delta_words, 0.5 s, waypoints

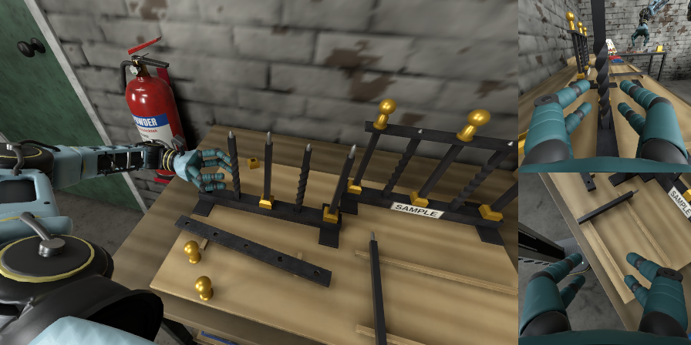R 407 358 15, -40 82 41, 72 0 70, 59, tips 18 -38 131, 19 37 131, -19 38 131, -19 -38 131. L -89 417 437, 95 1 -30, -30 6 -95, 40, tips 18 28 131, 19 -28 131, -19 -28 131, -19 28 131. Base. Head 34 44. Camera 552, 0 69 72, 100 0 0

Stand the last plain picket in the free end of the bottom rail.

R right 0 tipaway 0 open 1t500500500i500500500m500501500r500500500 L left 37 up 4 near 46 tipaway 40 cw 18 tipright 5 open 1t500500500i500499500m500499500r500501500 B500500500
